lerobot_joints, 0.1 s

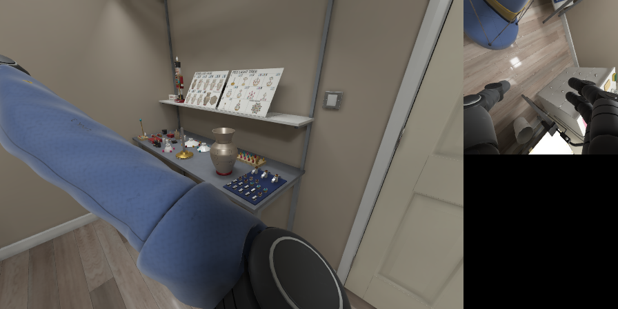R joints 114 8 -79 111 -57 41 94, 404 299 1030, -41 36 -84, -41 75 52, 110, tips 0 -70 177, 15 62 178, -15 62 178. Torso joints 432. Base. Head -72 22. Camera 84 -90 1285, 28 -88 -38, -95 -31 0
{"j1.pos": 114.5, "j2.pos": 7.7, "j3.pos": -79.2, "j4.pos": 111.3, "j5.pos": -57.0, "j6.pos": 41.2, "j7.pos": 94.4, "grip.pos": 72, "thumb_x.pos": 0.0, "thumb_y.pos": -70.4, "thumb_z.pos": 176.7, "index_x.pos": 15.2, "index_y.pos": 61.7, "index_z.pos": 178.0, "middle_x.pos": -15.2, "middle_y.pos": 61.7, "middle_z.pos": 178.0, "t1.pos": 431.6, "forward.pos": 0.0, "left.pos": 0.0, "turn_left.pos": 0.0, "pan.pos": -72.2, "tilt.pos": 22.3}

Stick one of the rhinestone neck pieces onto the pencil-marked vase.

{"j1.pos": 111.8, "j2.pos": 13.2, "j3.pos": -75.5, "j4.pos": 109.8, "j5.pos": -52.2, "j6.pos": 47.4, "j7.pos": 83.2, "grip.pos": 60, "thumb_x.pos": 0.0, "thumb_y.pos": -61.9, "thumb_z.pos": 176.7, "index_x.pos": 15.2, "index_y.pos": 49.8, "index_z.pos": 178.0, "middle_x.pos": -15.2, "middle_y.pos": 49.8, "middle_z.pos": 178.0, "t1.pos": 432.5, "forward.pos": 0.0, "left.pos": -0.1, "turn_left.pos": 0.0, "pan.pos": -72.1, "tilt.pos": 22.4}
